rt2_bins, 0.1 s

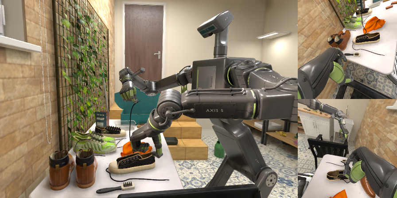R 434 -104 313, -30 31 -90, 45 88 16, 0, tips 18 38 107, 19 52 108, 6 45 63, -10 43 56, -22 42 51. L 471 257 199, -14 -10 -99, -57 82 0, 16, tips 17 -25 107, 17 -69 108, 6 -44 74, -10 -40 66, -22 -39 60. Base. Camera 643 811 467, -29 -95 -13, -96 29 2

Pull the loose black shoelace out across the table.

0 116 127 116 123 124 142 255 128 128 128 128 128 128 128 128 128 128 128 128 128 128 128 128 128 128 128 128 128 213 128 128 128 128 128 128 128 128 128 128 128 128 128 128 128 128 128 128
